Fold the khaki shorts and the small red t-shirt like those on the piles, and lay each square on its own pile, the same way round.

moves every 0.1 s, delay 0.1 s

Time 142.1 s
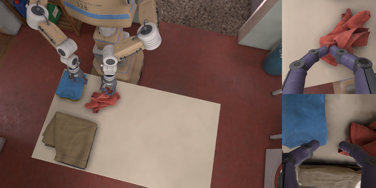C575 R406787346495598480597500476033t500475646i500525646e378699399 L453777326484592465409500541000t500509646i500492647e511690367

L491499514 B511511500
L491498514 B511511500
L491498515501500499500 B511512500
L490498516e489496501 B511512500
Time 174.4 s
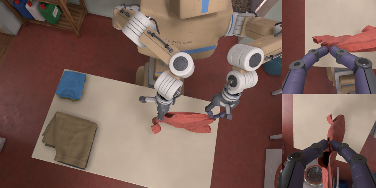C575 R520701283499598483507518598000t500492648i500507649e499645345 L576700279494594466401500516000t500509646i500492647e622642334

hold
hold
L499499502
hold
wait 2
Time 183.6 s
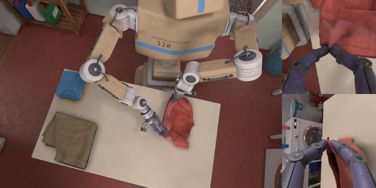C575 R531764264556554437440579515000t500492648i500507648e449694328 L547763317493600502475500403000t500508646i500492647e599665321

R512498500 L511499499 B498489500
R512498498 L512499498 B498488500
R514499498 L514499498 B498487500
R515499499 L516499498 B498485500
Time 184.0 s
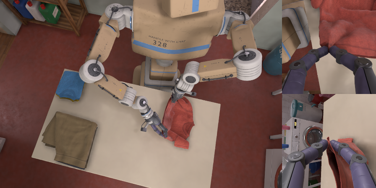C575 R531764264556554437440579515000t500492648i500507648e448695327 L546763317493600501475500403000t500508646i500492647e599665321

R515499498 L516499499500500499500 B498485500
R516498498 L516498498 B497484500
R515498498 L515498498 B497484500
R517498499 L516499498 B497484500
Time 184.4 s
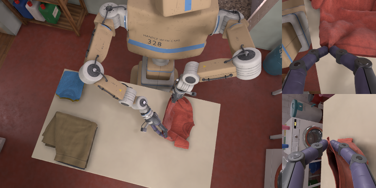C575 R531764264556554437440579515000t500492648i500507648e447696327 L546763317494600501475500403000t500508646i500492647e598664323

R517498498 L517499498 B498484500
R516498497 L517499497 B498484500
R516499498 L517499497 B497484500
R515499499 L515499498 B497484500
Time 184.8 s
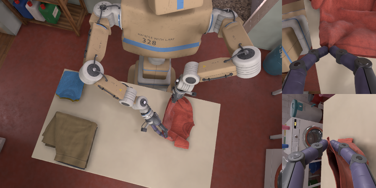C575 R531764264556554438440579515000t500492648i500507648e447697328 L547763317494600502475500403000t500508646i500492647e598664324

R515498499 L515498499 B498484500
R515498498 L515498498 B498485500
R514498498 L514499498 B497486500
R513498498 L514499498 B497487500
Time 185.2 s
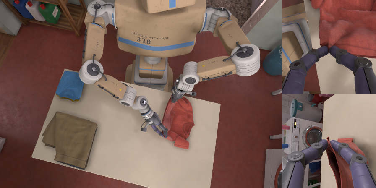C575 R531764264556554438440579515000t500492648i500507648e446698329 L547763317494600502475500403000t500508646i500492647e597664326

R511498499 L511498499 B498488500
R510499500 L510499499 B499489500
R509499499 L509499499e506498502 B499490500
R508499499 L508499499 B499492500
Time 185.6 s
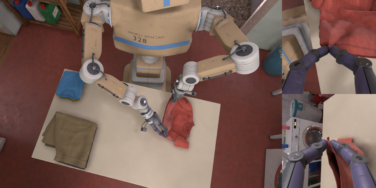C575 R531764264556554438440579515000t500492648i500507648e446699330 L547763317494600502475500403000t500508646i500492647e596663328

R506498500 L506499500 B499493500
R505498501 L505499501 B499494500
R503498501 L504498501 B499496500
R502498501
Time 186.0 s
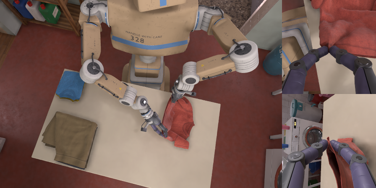C575 R531764264556554437440579515000t500492648i500507648e446700330 L546763317494600501475500403000t500508646i500492647e596663329

R501498501 L501499501
hold
hold
hold
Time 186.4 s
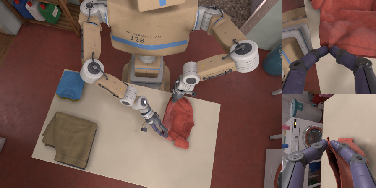C575 R531764264556554437440579515000t500492648i500507648e446700330 L547763317494600502475500403000t500508646i500492647e596663329

hold
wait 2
Le503508497
Le507519493
Le509524492
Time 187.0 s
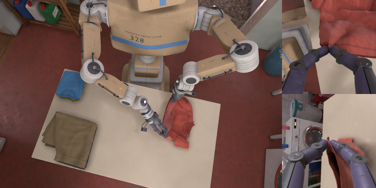C575 R531764264556554437440579515000t500492648i500507648e446700330 L547763317494600501475500403000t500508646i500492647e598667328

Le508526492
Le507526493
R497501502 L497502502e500521494
R493505503 L493506503e493512495
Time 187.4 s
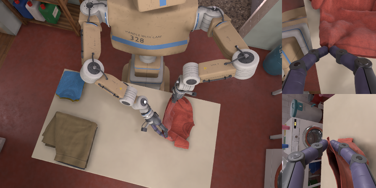C575 R531764264556554437440579515000t500492648i500507648e446700330 L547763317493600502475500403000t500508646i500492647e600677325

R487510504 L487510504e487511494
R484514505 L484514505500500499500e483512493
R483516506 L483516505499500499500e480512494
R483516505 L483516505499500499500
